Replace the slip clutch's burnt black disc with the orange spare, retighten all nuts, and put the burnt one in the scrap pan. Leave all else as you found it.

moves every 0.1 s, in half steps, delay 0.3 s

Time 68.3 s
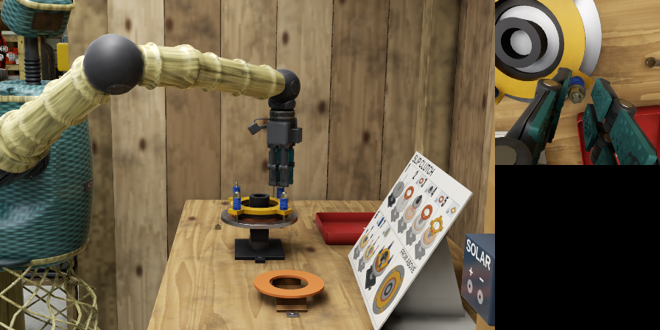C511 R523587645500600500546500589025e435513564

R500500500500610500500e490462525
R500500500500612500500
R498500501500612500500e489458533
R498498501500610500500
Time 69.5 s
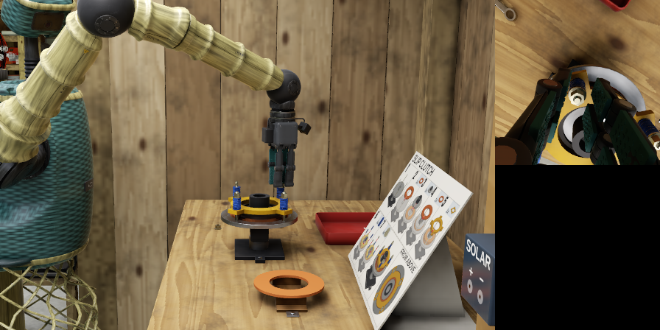C511 R523587645500600500518500402025e428485587

R500498503500618500500
R498500501498616501500e489464584
R500500500498614501500
R500500500499616498500e490472591
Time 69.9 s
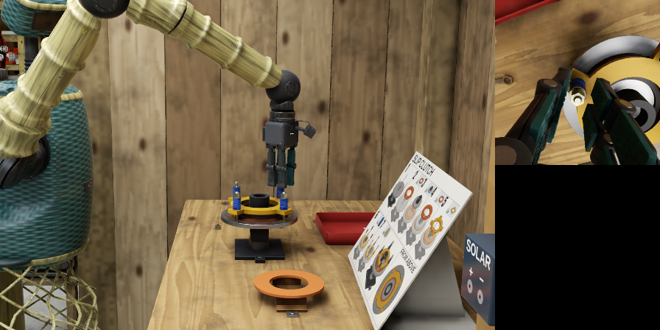C511 R523587645500600500436500423025e425475602

R500498500499616498500
R498498501500582500500
R500498500500534500500
hold
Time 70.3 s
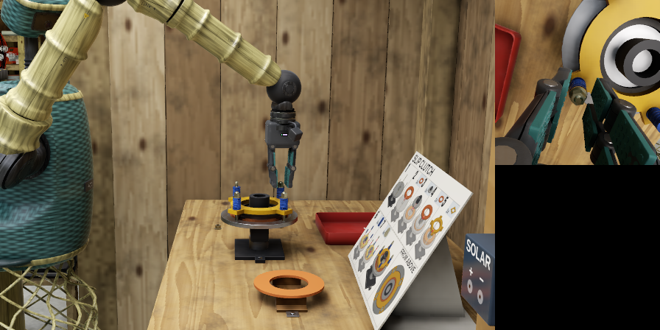C511 R523587645500600500400500499025e423468621

hold
hold
R500500503
hold
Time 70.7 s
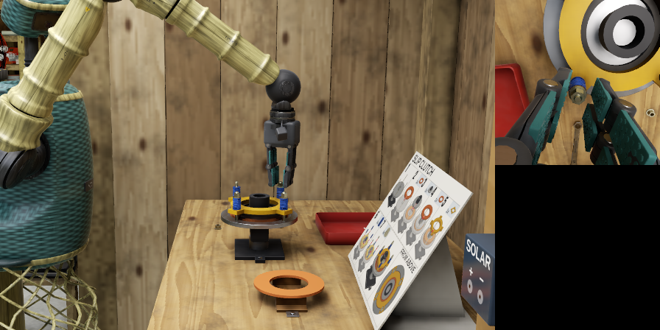C511 R523587645500600500407500536025e422466630

R498500501
hold
hold
hold
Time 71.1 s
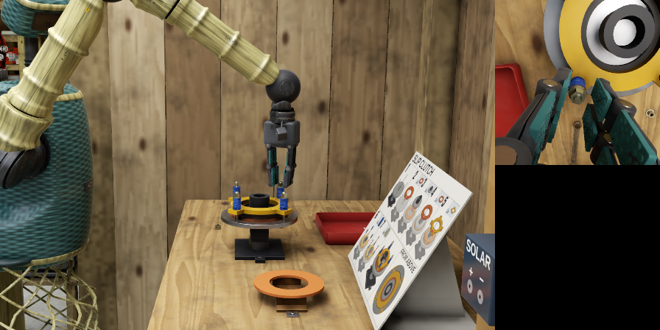C511 R523587645500600500407500536025e422466630

R500500500500500500475
hold
hold
hold
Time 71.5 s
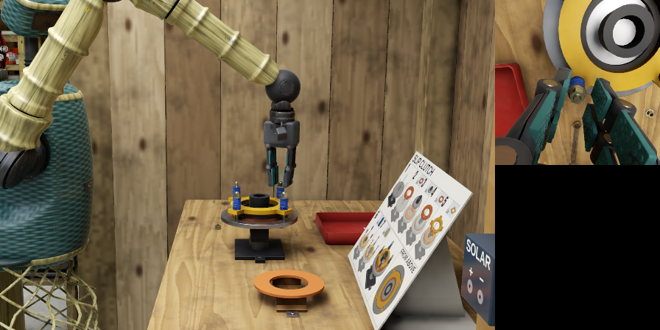C511 R523587645500600500407500536025e422466630

hold
hold
R500500503500486500500
R500500503500444500500e505510448
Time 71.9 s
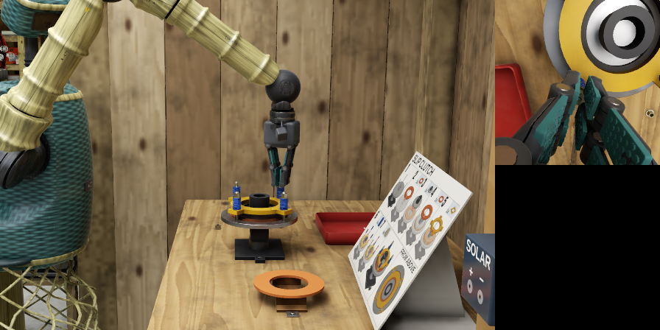C511 R523587645500600500407500536008e422466630

R500500503500404500500
R500500503501388502500e509526404
R500500503501384502500
R500500503501384502500e513536406
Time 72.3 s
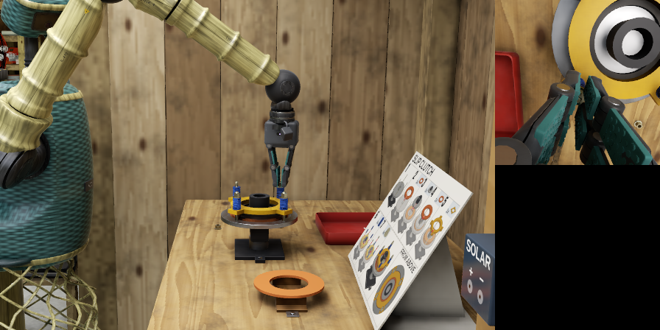C511 R523587645500600499400500509008e422467626

R500498503501384502500
R500498503501384502500e514546413
R500498503503384500500
R500498503504384502500
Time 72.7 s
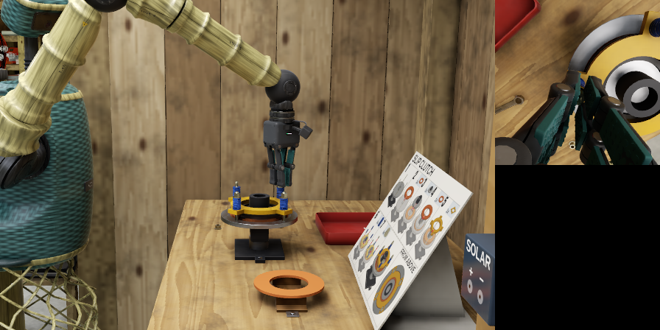C511 R523587645500600499428499431008e424473607

R500498503501382502500e516554430
R500498503501384502500
R500498503501386502500e517554440
R500498503501384502500
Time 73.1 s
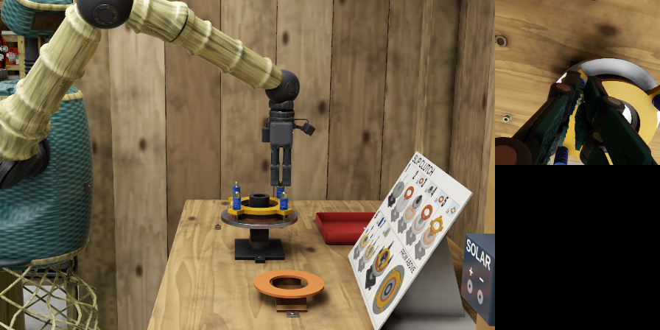C511 R523587645500600499505499400008e427482591

R500498503501384502500
R500498503501388502500e514550458
R500498503501390502500
R500498503501392502500e513548467
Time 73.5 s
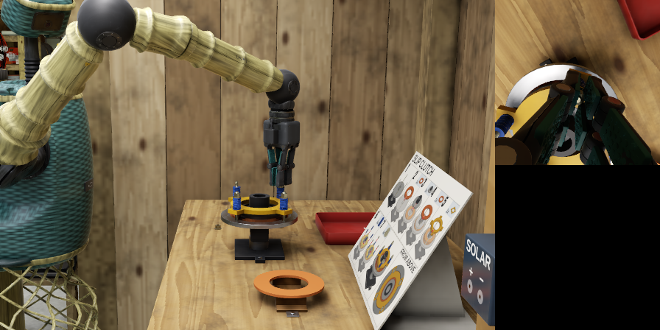C511 R523587645500600499579499439008e430493578

R500498503501392502500
R500496503501390502500e513544472
R500496503500390500500
R500496503501390502500e511540477
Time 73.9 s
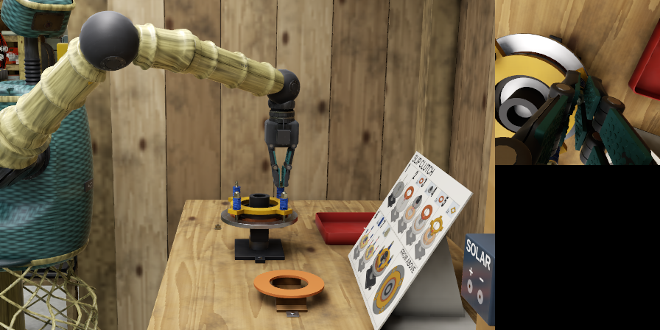C511 R523587645500600500599500515008e433502571

R500496503501390502500
R500496503501392502500e510538481
R500496503501392502500
R500496503503416500500
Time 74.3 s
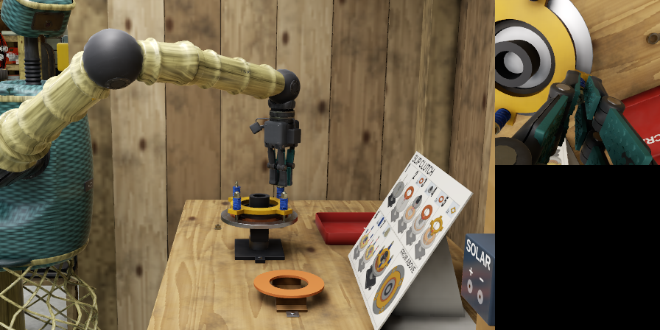C511 R523587645500600500556501583008e435511565

R500496503501448502517
R500496503500476500500
R500498503500492500500
Re502510496
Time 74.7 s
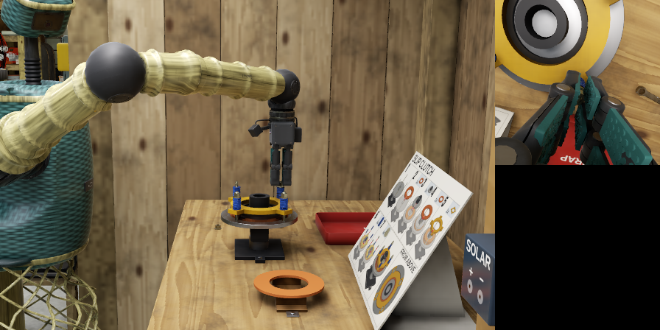C511 R523587645500600500491500600008e437517562

hold
R500500500500532500500
R500498500500574500500
R500498503500598500500e491470511
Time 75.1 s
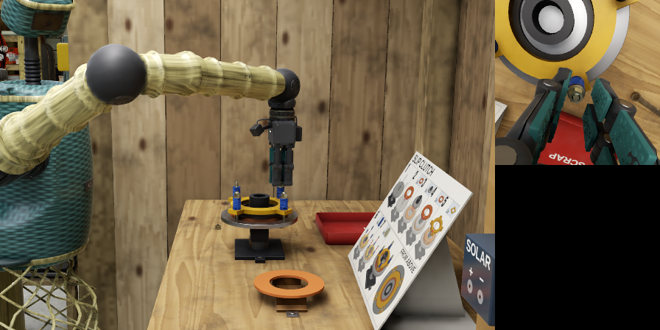C511 R523587645500600500484500599025e437518562

R498500501500606500500
R500500500500606500500e489468515
R500498500499606498500
R498498501499606498500e490464519
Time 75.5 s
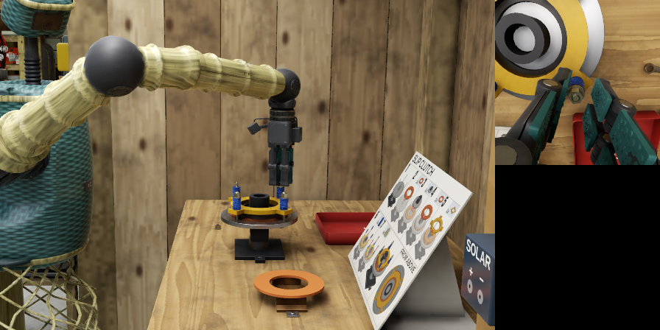C511 R523587645500600500539500592025e436515564

R498498501500608500500
R500500500500610500500e489462523
R500500500500612500500
R500500503500612500500e488458532
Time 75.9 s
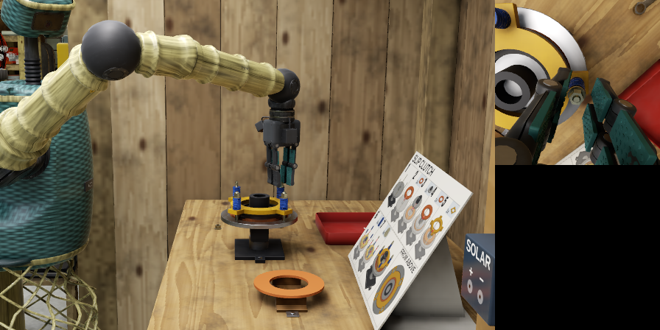C511 R523586645500600500593500537025e434507568

R500498503500610500500
R500498500500612500500e486454539
R500498500499614498500
R498500501499614498500e486454547
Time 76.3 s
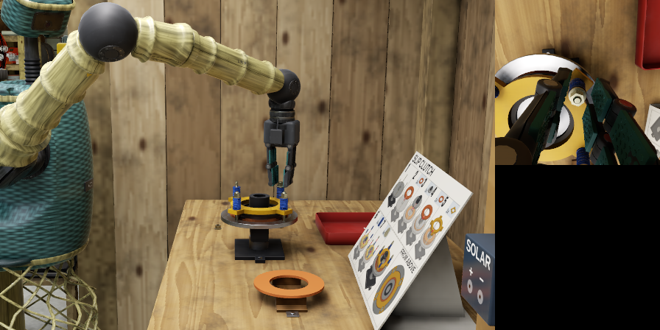C511 R523587645500600500590500456025e432498574

R498498501500616500500
R500500500500616500500e486452557
R500498500500618500500
R498500501500616500500e487454570
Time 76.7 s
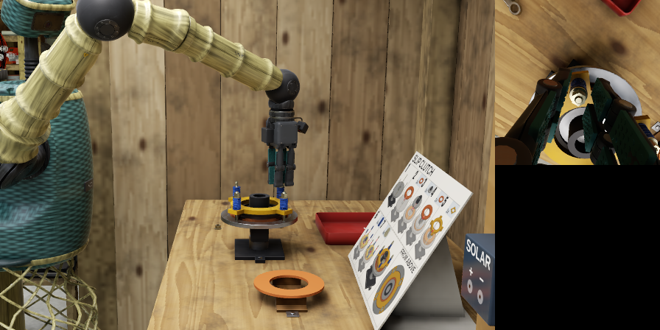C511 R523587645500600500527500404025e429488583

R498498501500616500500
R500500500498616501500e489460579
R501498502498616501500
R500500503500616500500e489466587
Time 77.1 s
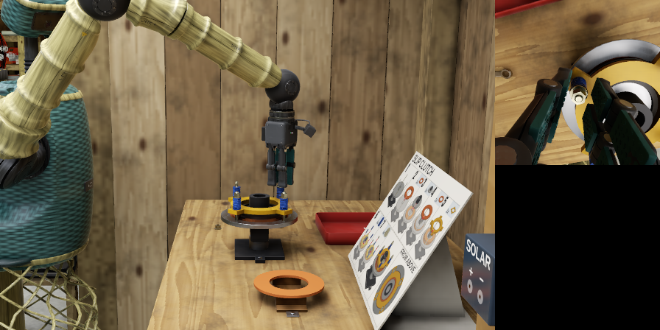C511 R523587645500600500443500418025e426478597

R498500501499616498500
R499498498497612500500e490476591
R500498500500576500500
R500500500500530500500
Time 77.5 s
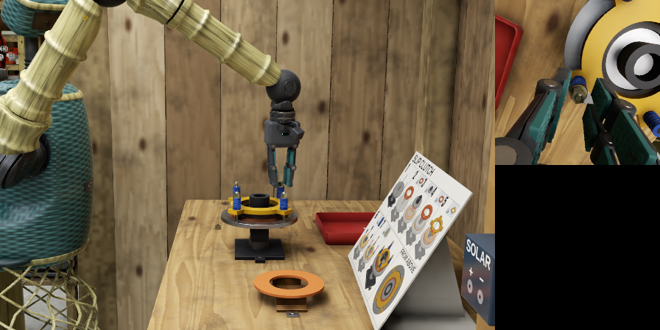C511 R523587645500600500400500491025e423470615

hold
hold
R500500503500500500475
hold
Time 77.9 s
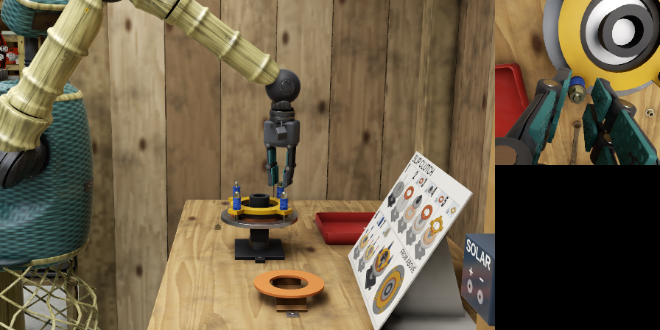C511 R523587645500600500407500536025e422466628

hold
hold
R500500503500496500500
R500498503500460500500
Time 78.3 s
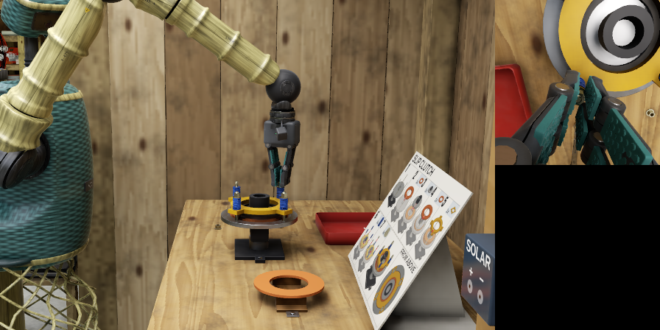C511 R523587645500600500407500536009e422466628

R500498503500416500500e506514431
R500498503500390500500
R500498503501384502500e509530404
R500498503501384502500
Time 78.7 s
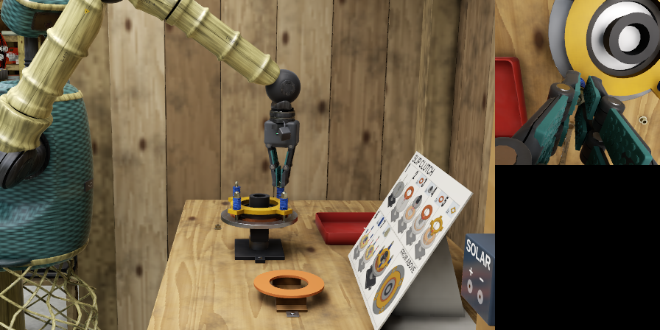C511 R523587645500600499401500517008e422467626

R500498503503384500500e512542407
R500498503503386500500
R500498503501384502500e515548417
R500498503501384502500
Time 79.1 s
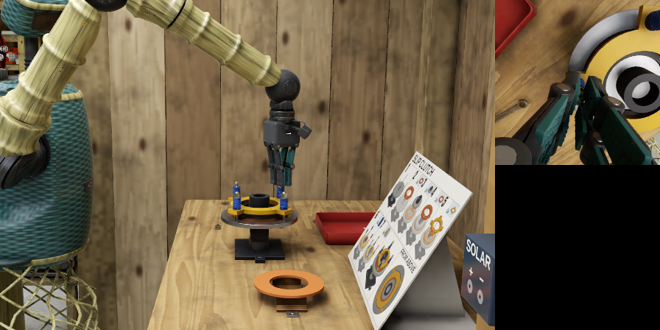C511 R523587645500600499422499437008e424472608

R500498503503384503500e516554427
R500496503501384502500
R500496503501384502500e515554439
R500496503501386502500
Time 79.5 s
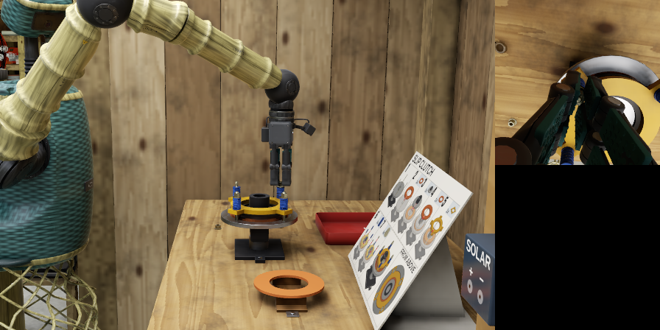C511 R523587645501600499496499400008e427481591

R500496503501386502500e516552451
R500496503501388502500
R500496503501388502500e512548463
R500496503501388502500
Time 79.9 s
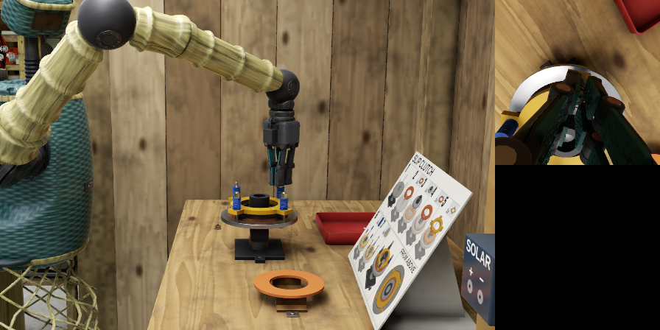C511 R523587645501600499573499432008e430492579

R500496503501392502500e513546470
R500496503501392502500
R500496503501392502500e511540477
R500496503500392500500
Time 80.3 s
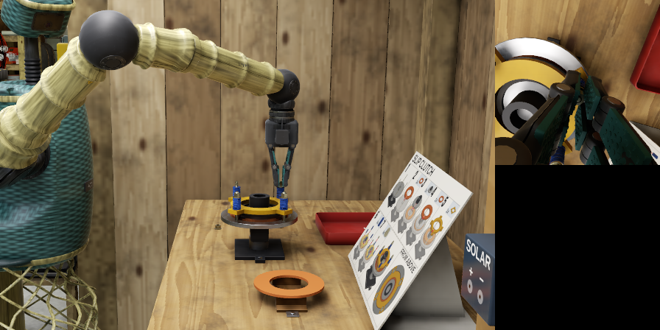C511 R523587645500600500600500508008e432502571

R500496503500390500500e511540479
R500496503501390502500
R500496503501390502500e510536484
R500496503500404500500
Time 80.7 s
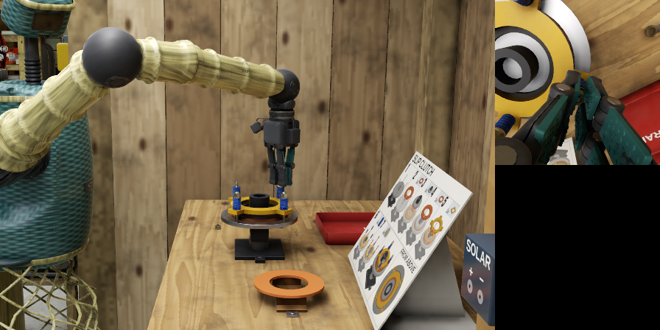C511 R523587645500600500563500578008e435510566

R500496503500436500500
R500496503501466502517
R500496503500486500500
hold
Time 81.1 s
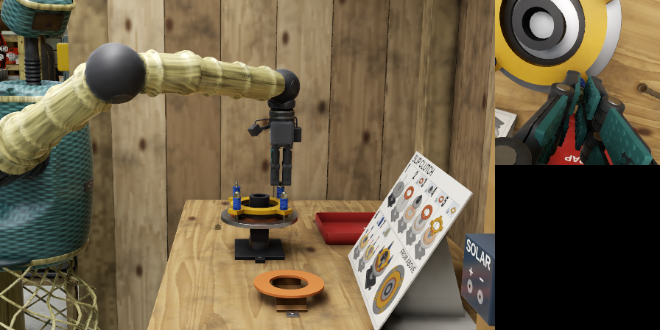C511 R523587645500600500494500600008e437518562

hold
R500500500500516500500e502504499
R500500500500558500500
R500500500500592500500
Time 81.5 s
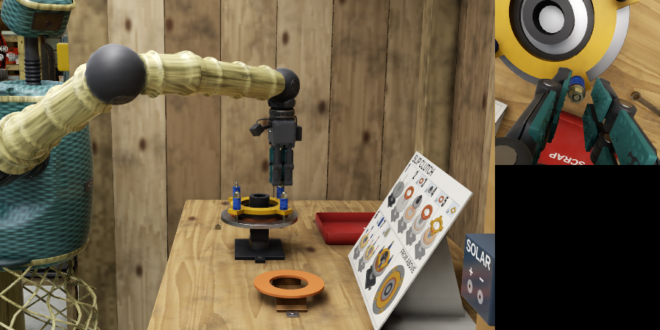C511 R523586645500600500484500599025e437518562

R500498503500604500500e491468514
R498498501500606500500
R500500500500608500500e489468515
R500500500500606500500
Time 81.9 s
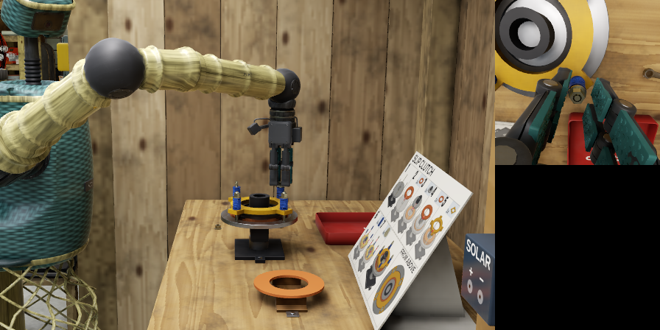C511 R523586645500600500531500595025e436515563

R500498503500608500500e490464519
R498498501500610500500
R500500500500610500500e488460526
R500500500500612500500
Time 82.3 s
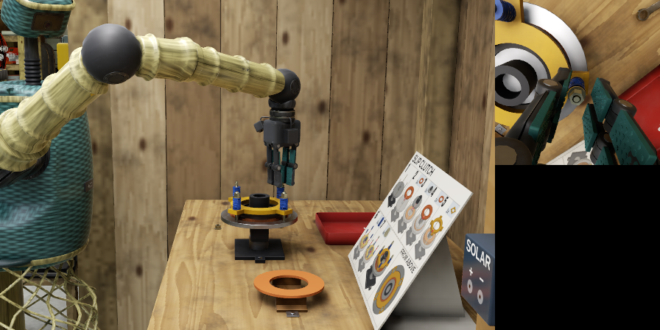C511 R523587645500600500590500544025e434509567

R500498500500612500500e488458532
R498498501499612498500
R498500501499612498500e488456540
R498498501500612500500
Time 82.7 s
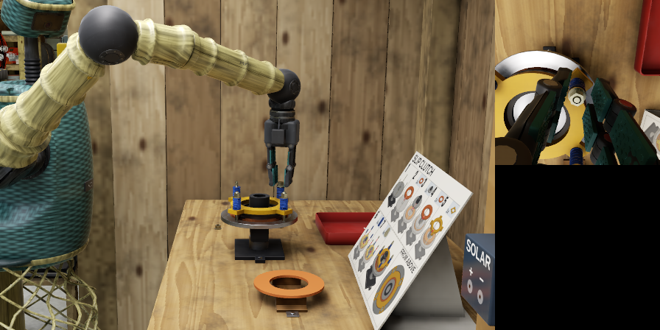C511 R523587645500600501593500463025e432500572

R500498500500614500500e488454550
R500498500500618500500
R500500503500618500500e488452562
R500500503500616500500
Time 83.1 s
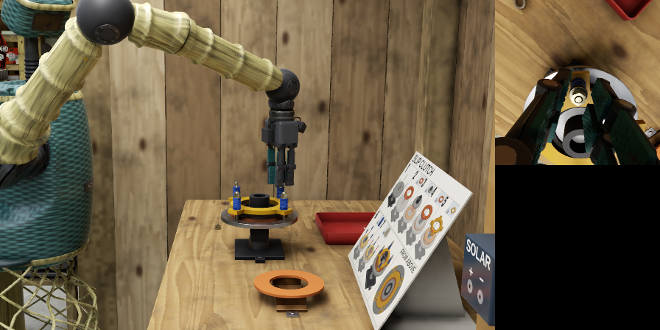C511 R523586645500600500535500406025e429490581

R500500500500616500500e488454572
R500498500498616501500
R498498501498616501500e488460580
R498500501500618500500
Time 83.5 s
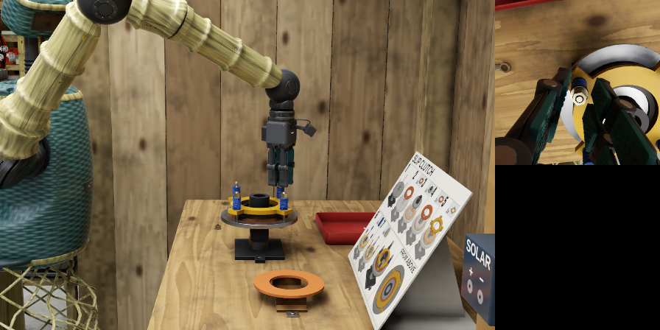C511 R523587645500600500450500413025e426479594

R499500498499618498500e487468588
R500498500499616498500
R500498503500592500500
R500498500500550500500
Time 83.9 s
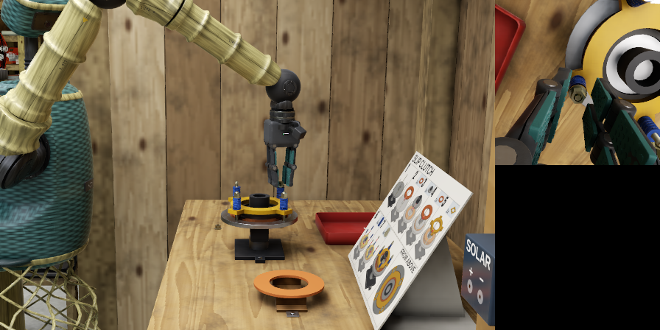C511 R523587645500600500401500483025e423471611

hold
hold
hold
R500500503500498500475
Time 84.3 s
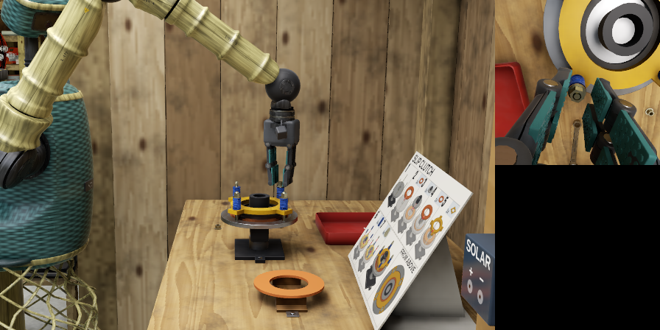C511 R523586645500600500407500537025e422466627

hold
hold
hold
hold
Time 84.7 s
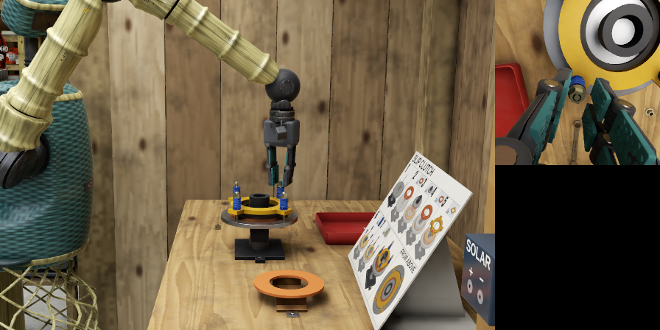C511 R523586645500600500407500536017e422466627

hold
R500500503500478500500
R500500503500434500500e505514442
R500500503500400500500
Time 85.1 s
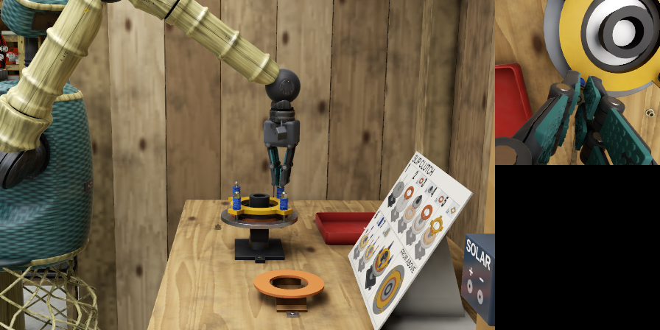C511 R523586645500600500407500536008e422466627

R500500503501386502500e512530404
R500498503501384502500
R500498503501384502500e514540407
R500498503501384502500
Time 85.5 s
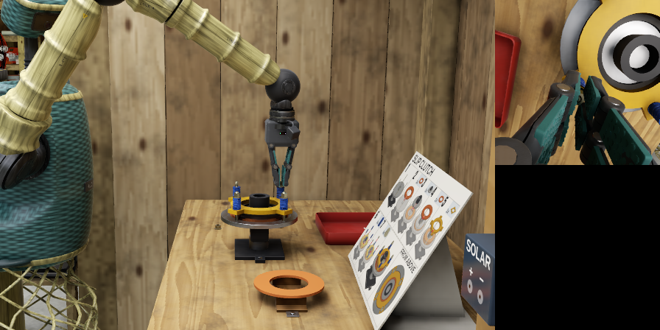C511 R523586645500600500401500484008e422469617

R500498503501384502500e514548416
R500498503501384502500
R500498503501384502500
R500498503501384502500e516554433
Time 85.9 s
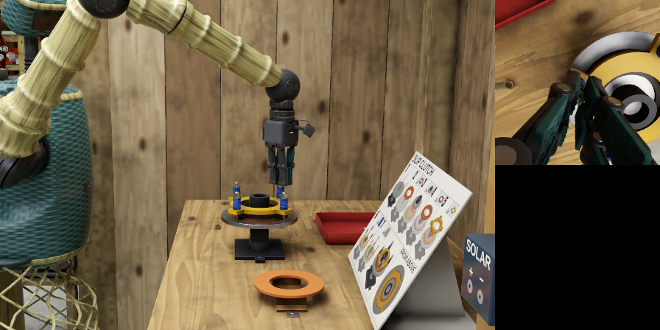C511 R523586645500600499448499415008e425476599

R500498503501386502500
R500498503503384503500
R500498503501384502500e515554450
R500498503501388502500
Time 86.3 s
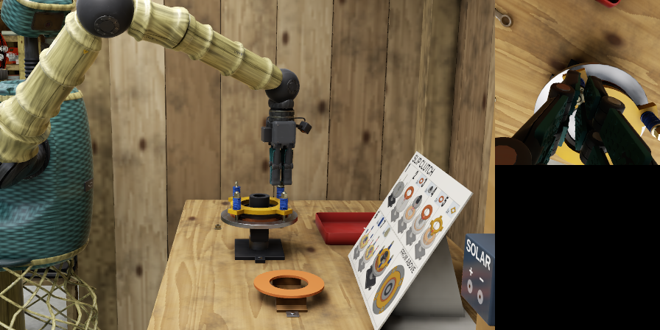C511 R523586645501600499530499405008e428486585

R500498503501390502500e514550461
R500496503501390502500
R500496503501390502500e512544468
R500496503501390502500
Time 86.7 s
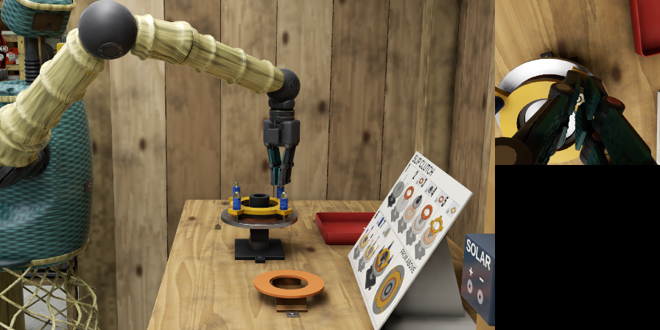C511 R523586645500600499591500460008e431497575

R500496503501390502500e512542474
R500496503502392499500
R500496503503392500500e510540478
R500496503501390502500
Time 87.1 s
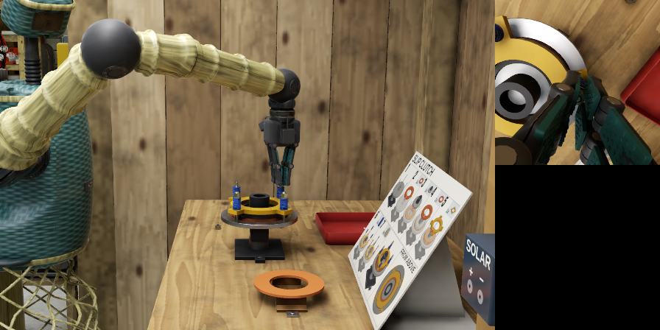C511 R523586645500600500592500540008e434506568

R500496503500392500500e510536484
R500496503500398500500
R500496503501422502500
R500496503500452500517
